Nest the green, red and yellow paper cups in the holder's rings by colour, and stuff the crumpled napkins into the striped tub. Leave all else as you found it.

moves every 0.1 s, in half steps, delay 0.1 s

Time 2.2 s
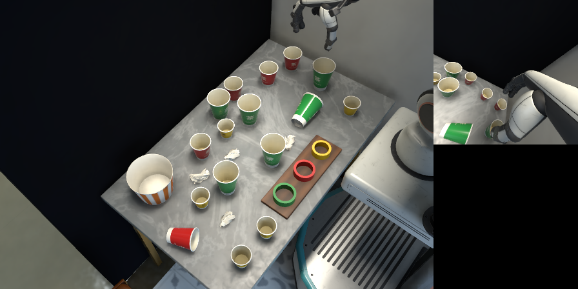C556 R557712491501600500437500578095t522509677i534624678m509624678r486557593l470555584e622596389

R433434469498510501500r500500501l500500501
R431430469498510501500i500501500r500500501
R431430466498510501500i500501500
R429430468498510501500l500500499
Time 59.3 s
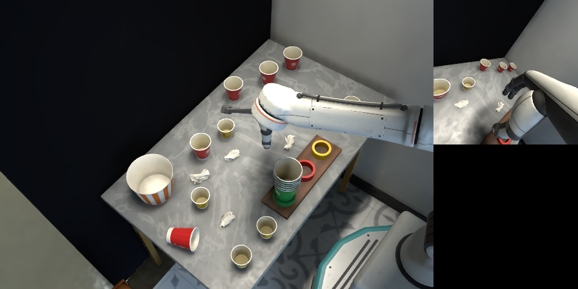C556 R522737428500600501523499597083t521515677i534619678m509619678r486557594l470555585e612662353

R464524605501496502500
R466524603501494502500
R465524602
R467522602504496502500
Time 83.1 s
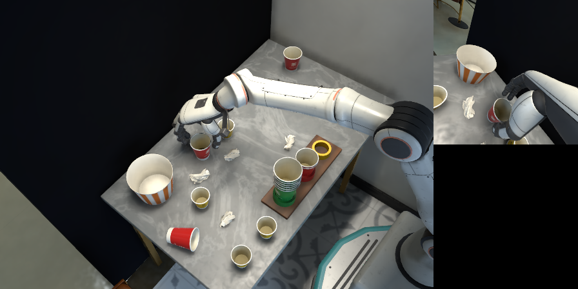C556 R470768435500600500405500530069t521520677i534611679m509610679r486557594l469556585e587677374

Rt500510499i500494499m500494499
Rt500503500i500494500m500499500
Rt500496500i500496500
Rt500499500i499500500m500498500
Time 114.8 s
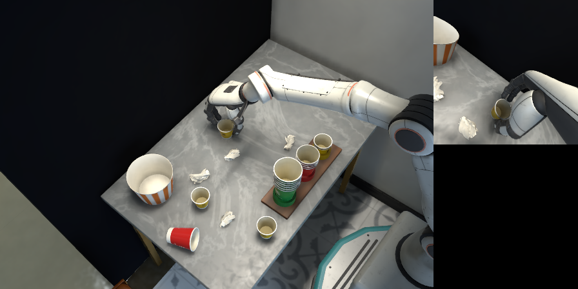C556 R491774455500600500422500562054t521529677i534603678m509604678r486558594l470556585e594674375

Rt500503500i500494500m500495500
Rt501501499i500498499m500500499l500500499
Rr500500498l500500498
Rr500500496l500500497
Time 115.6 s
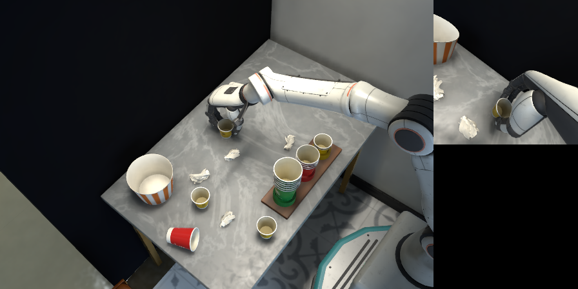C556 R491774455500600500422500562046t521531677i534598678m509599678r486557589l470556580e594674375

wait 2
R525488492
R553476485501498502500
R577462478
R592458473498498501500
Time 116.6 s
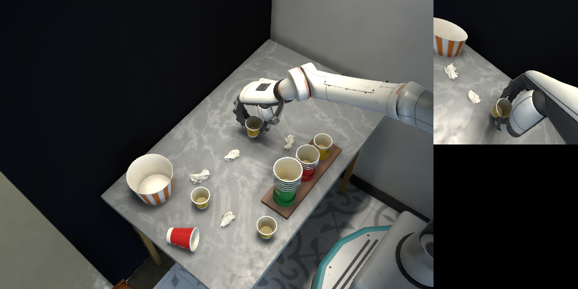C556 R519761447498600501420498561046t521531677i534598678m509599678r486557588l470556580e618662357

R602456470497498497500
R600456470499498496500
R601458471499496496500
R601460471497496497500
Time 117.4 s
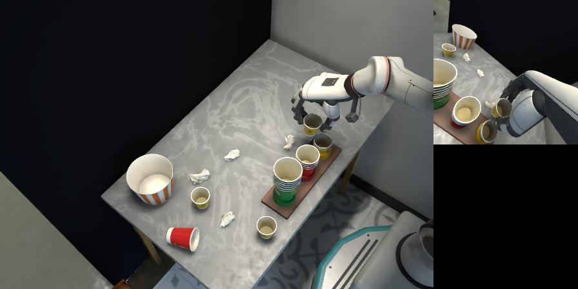C556 R561748434498600501418498557046t521531677i534598678m509599678r486557588l470556580e638662327

R526522494
R509508498
hold
hold
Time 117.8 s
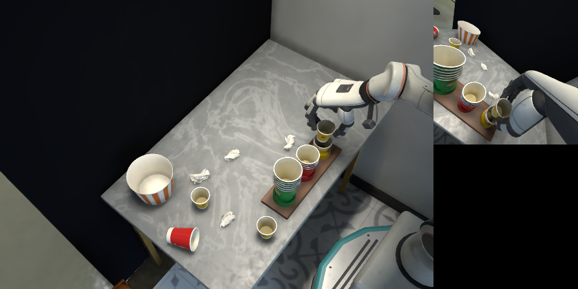C556 R566752432499600500418499557046t521531677i534598678m509599678r486557588l470556580e638663326

hold
hold
R501500502
R501502502
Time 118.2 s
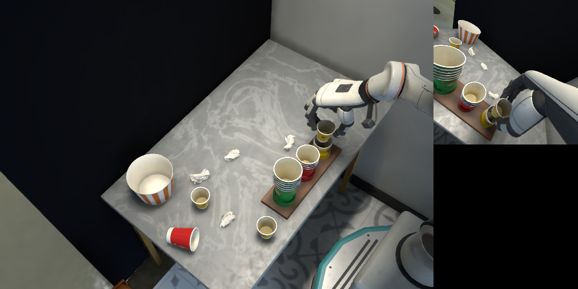C556 R566752432499600500418500557046t521531677i534598678m509599678r486557588l470556580e637663326

hold
hold
hold
R505520496t500501500i500499500
R506542492t500501500i500499500m500499500
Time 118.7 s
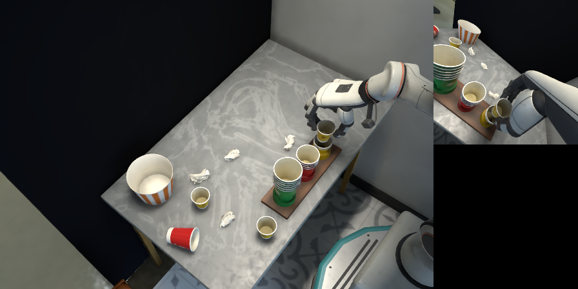C556 R566752433499600500418500557046t521531677i534598678m509599678r486557588l470556580e637662327

R506552495t500499500i500501500m500501500
R503546497t500498500i500502500m500502500
R502528499t500497500i500503500m500503500
R500510500t500497500i500504500m500504500
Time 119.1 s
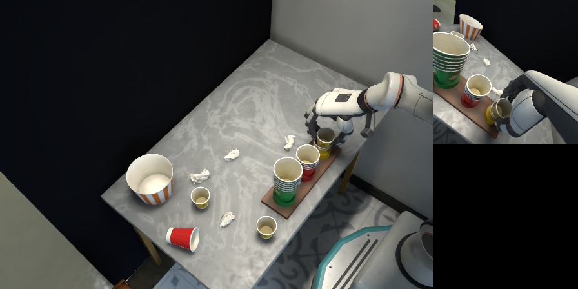C556 R567763431500600499417500556049t521529677i534599678m509600678r486557588l470556580e636662329

Rt500492500i500510500m500509500r500500502l500500502
Rt500490500i500513500m500512500r500500503
Rt500493500l500500503
R500492497500498500500r500500503l500500502
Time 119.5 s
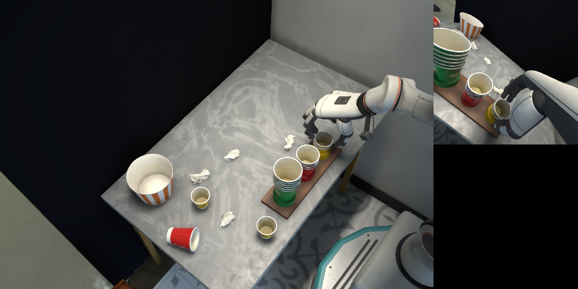C556 R567763431499600500417500556069t521521677i534611678m509611678r486557591l469556582e636662329

R494470489500494500500l501500502
R488444482502488499500i499500500r500500502
R480422472500482500500
R474410465500476500500
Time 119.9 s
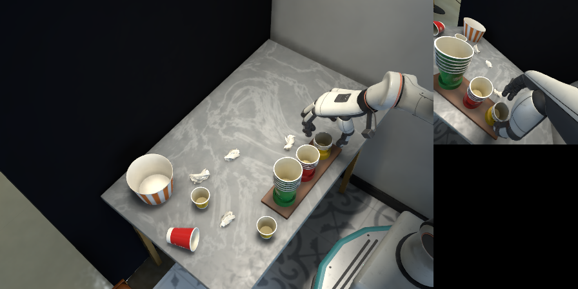C556 R566755429500600500414500551073t521519677i534614678m509614678r486557593l470556584e639663325

R468410454500474500500
R460418445497474500500
R452432436497474500500
R446446428497474500500
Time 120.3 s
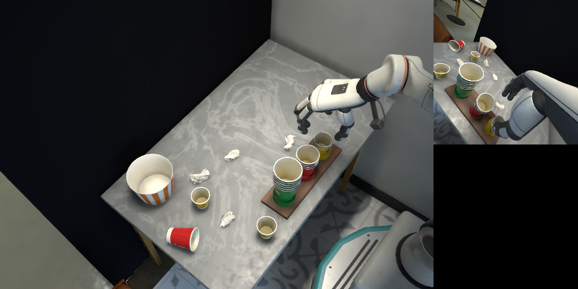C556 R558737418500600501406500534073t521519677i533614678m509614678r486557594l470556584e643664322

R442458420498476501500
R440468417498476501500
R439474416498476501500
R439476416497476503500
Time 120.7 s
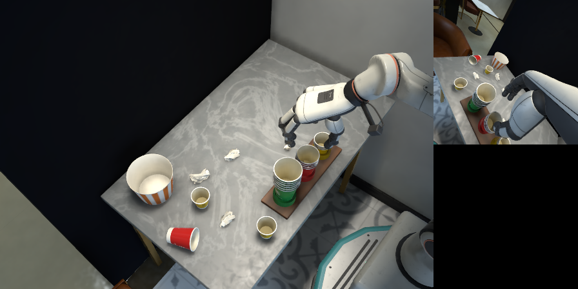C556 R545729402501600501401500517073t521519677i533614678m509614678r486557594l470556584e649665324

R439478413496476501500
R439488416496474501500
R438510419497472503500
R443534425497470503500
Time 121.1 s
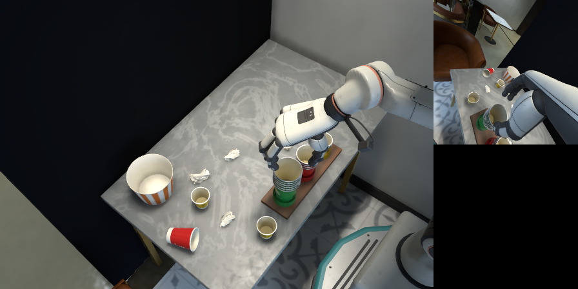C556 R532725383501600501400501498073t521519677i533614678m509614678r486557594l470556584e650664331

R456564440497472503500
R467586457497474503500
R477598469497476503500
R481604474500476503500
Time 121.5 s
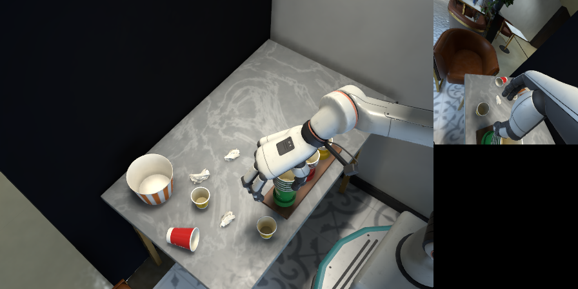C556 R523740371501600501403501477073t521519677i533614678m509614678r486557594l470556584e644662337

R482604478500476503500
R485598481498478501500
R489580483498484501500
R493556488500488503500
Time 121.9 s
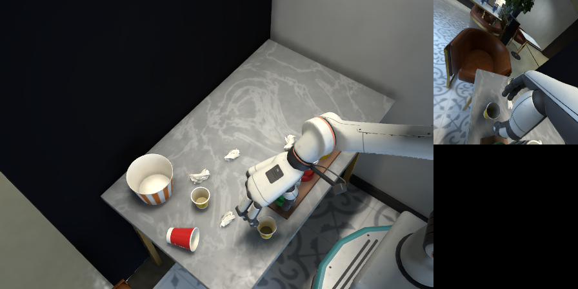C556 R520761367501600500408501461073t521519677i533614678m509614678r486557594l470556584e634660342

R498526494
R502508499
hold
hold
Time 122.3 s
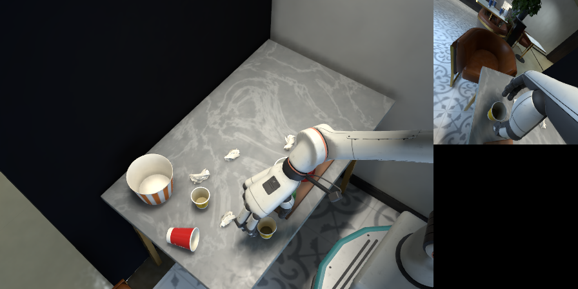C556 R519766365500600501410500457073t521519677i533614678m509614678r486557594l470556584e632660343

R501514502
R501530502t500503500i500497500m500497500
R501538502t500509500i500492500m500492500
R503532500t500512500i500488500m500488500
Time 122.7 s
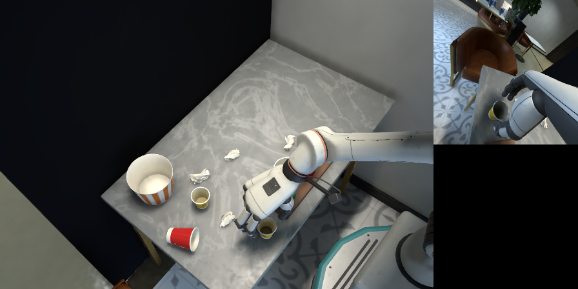C556 R519771365500600500409500458070t521521677i533612678m509612678r486557594l470556584e630660344

R503518500t500511500i500488500m500488500
Rt500510500i500493500m500490500
Rt500503500i500494500m500495500
Rt500500499i500498499m500500499
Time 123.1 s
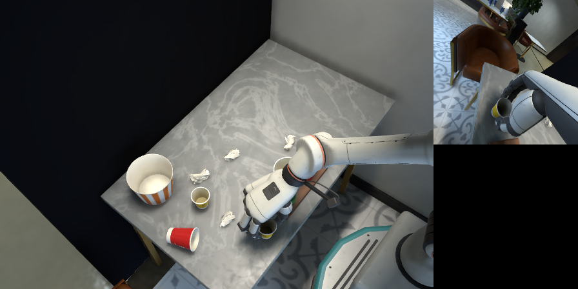C556 R519774365500600500409500458046t521532677i533600678m509599678r486557594l470556584e629660345

R501494502m500500499r500500498l500500498
R504474505500502500500t500502499r500500496l500500497
R508448509500506500500t500504500i500498500m500498500
R513420515500508500500r500501497
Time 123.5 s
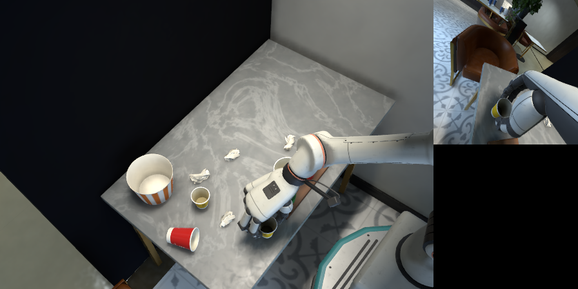C556 R519771366500600500409500459047t521531676i534599678m509599678r486557591l470556582e632660343

R515402519499508498500l501500499
R517394520499510498500t501502500
R515394521500510500500i500499500
R518396522500510500500
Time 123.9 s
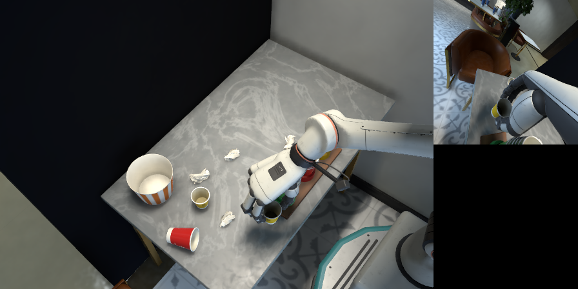C556 R522750370499600500406499465046t521532677i534598678m509599678r486558589l470556581e641661338

R519400523499510498500
R525404534499512498500
R534412547500512497500
R545430564500512497500
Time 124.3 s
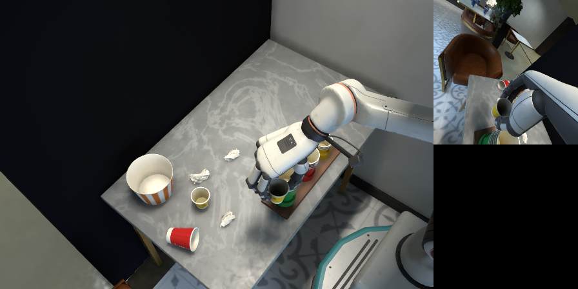C556 R527729376499600500404499473046t522532677i534598678m509599678r486558589l470556581e645662334

R552448576500512497500t500503500i500498500m500498500
R557468582500512497500
R560482585500512497500
R561490590500510497500
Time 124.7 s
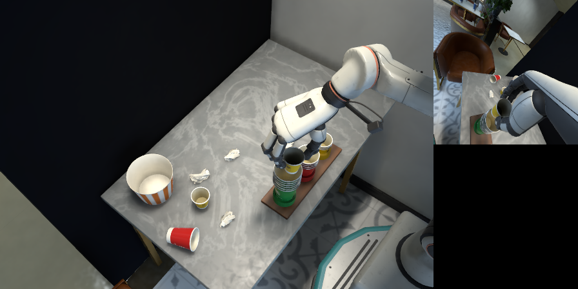C556 R538719392499600500402499482045t522532677i534598678m509598678r486558589l470556581e643662330

R561492590500510497500
R562496588500510497500
R561502587502512496500
R559524584502512496500
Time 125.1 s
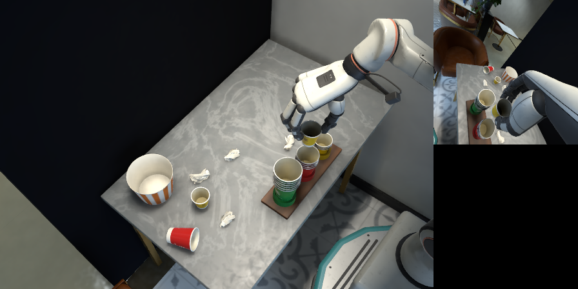C556 R551717411498600499401498490045t522532677i534598678m509598678r486558589l470556581e637661332

R554548578502512496500
R544574563502512499500
R532588549502512499500
R526598538502512499500
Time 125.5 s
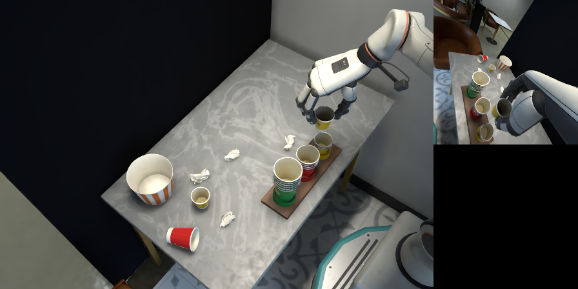C556 R561729426499600499400499499045t522532677i534598678m509598678r486558589l470556581e633661336

R523598531503510497500
R518582524503510497500
R512560518
R506532508
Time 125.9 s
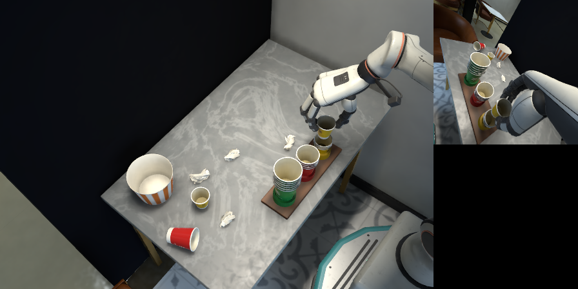C556 R566747432500600499400500507045t522532677i534598678m509598678r486558589l470556581e631660340

R504512502502502499500
hold
hold
R506518498504500505500t499502499
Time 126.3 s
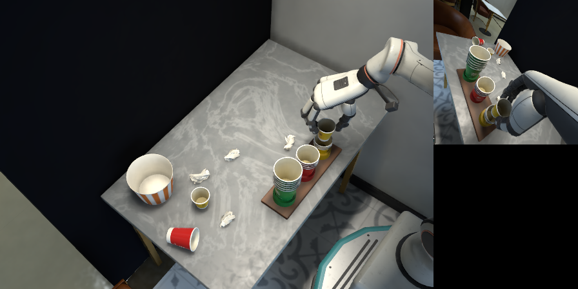C556 R566750432500600500400500508045t522532677i534598678m509598678r486558589l470556581e631660340

R513536497505500509500t500501500i500499500m500499500
R512548498t500499500i500501500m500501500
R504550499t500498500i500502500m500502500
R500534500t500498500i500503500m500503500
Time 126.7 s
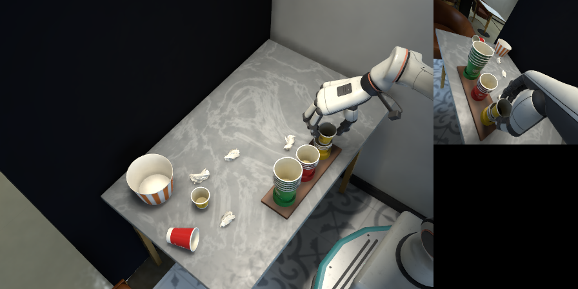C556 R568758432496600502400496508046t521531677i534598678m509599678r486558589l470556581e631660341

Rt500497500i500503500m500503500
Rt500495500i500506500m500506500r500500501l500500501
R502498499t500491500i500511500m500510500r500500503l500500502
Rt500491500i500512500m500511500l500500503
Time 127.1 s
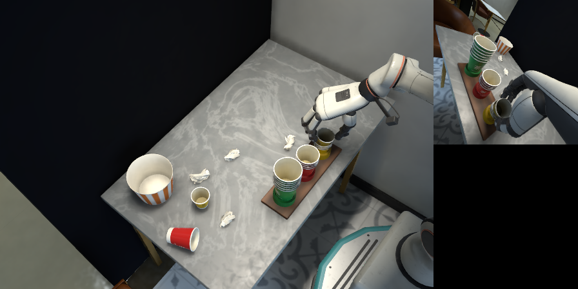C556 R568761432496600502400496508056t521527677i534604678m509604678r486558589l470556581e630660341

Ri500508500r500500503
Rr500499502l500500502
hold
R494490502500506500500
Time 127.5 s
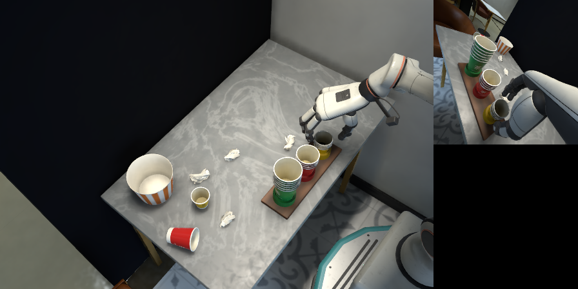C556 R568761432496600502400496508073t521519677i534614678m509613678r486557593l470556584e630660341

R483478504500514500500
R467462507500524500500
R451450509499532498500
R435442515498536501500
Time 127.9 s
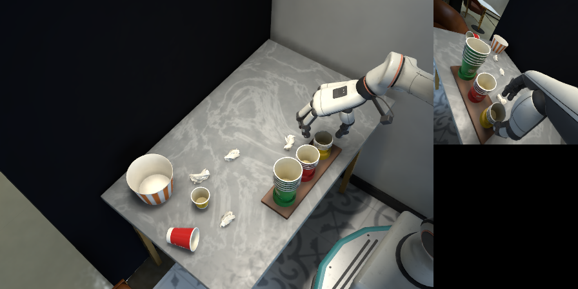C556 R563755433497600502402497521073t521519677i534614678m509613678r486557593l469556585e632661338

R422438518498538501500
R417442519500538500500
R416444517501538502500
R420448516500536503500
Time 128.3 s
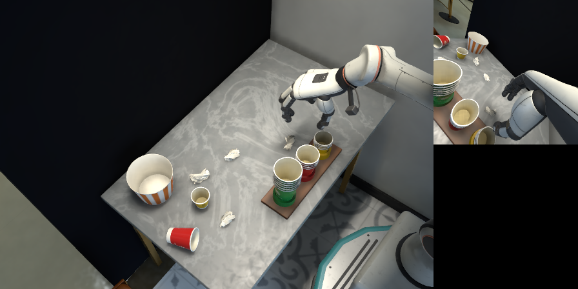C556 R546743438499600501412499548073t521519677i534614678m509613678r486557593l469556585e632660340

R422450518498536501500
R422456518500536500500
R420462516501536502500
R435478515501532502500
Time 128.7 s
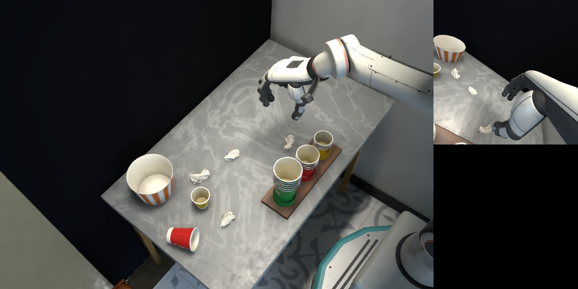C556 R529733442500600500429500570073t521519677i534614678m509613678r486557593l469556585e626660348

R456498510500526500500
R478508505500516500500
R493506501501506502500
hold
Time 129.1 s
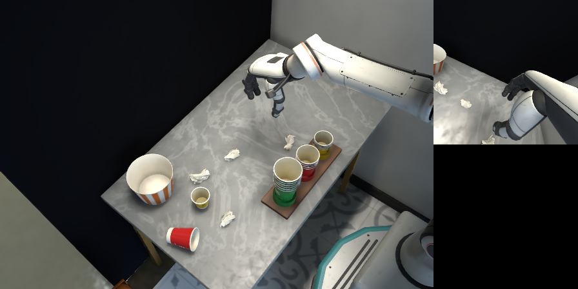C556 R520733444500600500442500581073t521519677i534614678m509613678r486557593l469556585e622661351

hold
hold
hold
R504498499
hold
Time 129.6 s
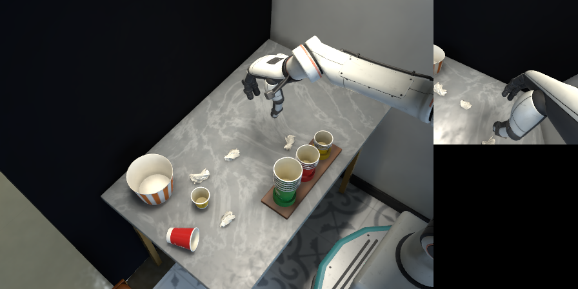C556 R520733444500600500441500581073t521519677i534614678m509613678r486557593l469556585e622661351

hold
hold
B500503500
B500512500
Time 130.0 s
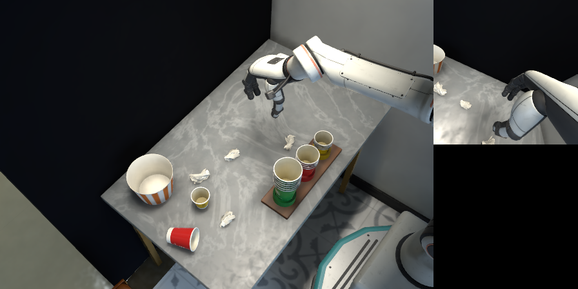C556 R521733443500600500441500581073t521519677i534614678m509613678r486557593l469556585e622661351

B501525500
B501537501
B501547501
B500555501
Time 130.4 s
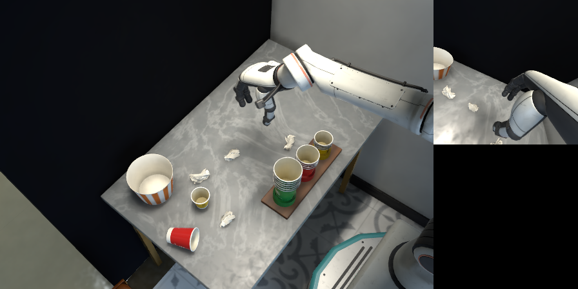C556 R511733433499600500441500581073t521519677i534614678m509613678r486557593l469556585e612661340

B500561501
B501564501
B501565501
B501564501
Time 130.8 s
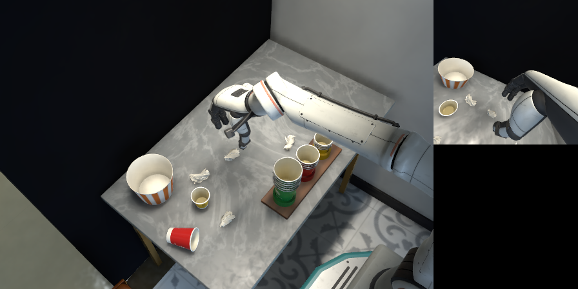C556 R491733412500600500441500581073t521519677i534614678m509613678r486557593l469556585e593661320

B500558502
B500553501
B500545501
B501534501
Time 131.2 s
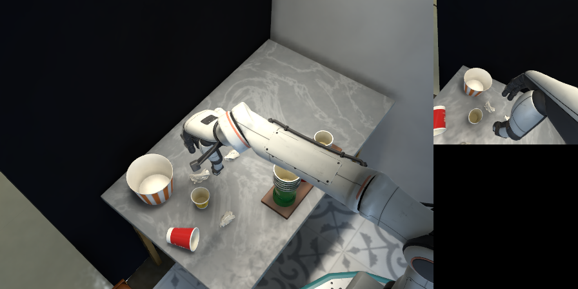C556 R475733394500600500441500581073t521519677i534614678m509613678r486557593l469556585e578661302

B501522501
B500510500
hold
hold
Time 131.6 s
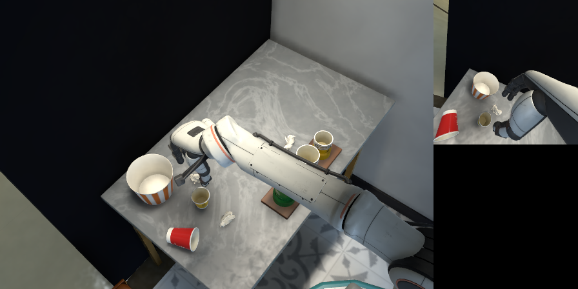C556 R471733390500600500441500580073t521519677i534614678m509613678r486557593l469556585e574661298

hold
hold
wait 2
R502502499
R502512499e500514500
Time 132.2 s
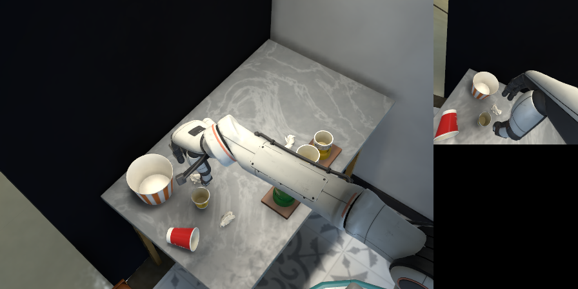C556 R471733390500600500441500580073t521519677i534614678m509613678r486557593l469556585e574661298

R502530499e500532500
R503544500e500542500
R501548502e500542500
R500544500e500542500
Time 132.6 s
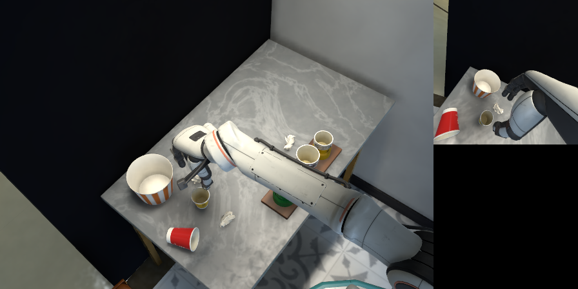C556 R471740390500600500441500580073t521519677i534614678m509613678r486557593l469556585e574669298

R502532499e500542500
R502516499e502530499
hold
hold
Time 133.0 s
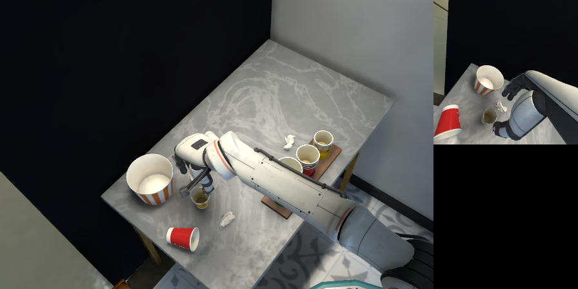C556 R471746390500600500441500580073t521519677i534614678m509613678r486557593l469556585e574675298

hold
hold
R501520502500506500500
R503546503500514500500
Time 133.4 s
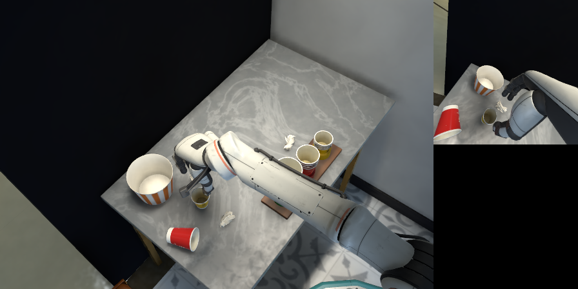C556 R471746390499600500441499581073t521519677i534614678m509613678r486557593l469556585e573675298

R501572504500520500500
R501580504500524500500
R500572503500522500500
R501548502500516500500
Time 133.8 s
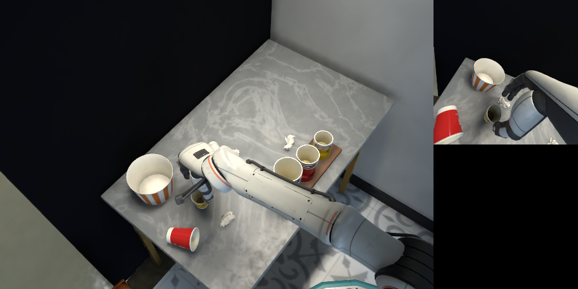C556 R471762391500600500454500589073t521519677i534614678m509613678r486557593l469556585e570675300

R500522500500508500500
hold
R502498499
hold
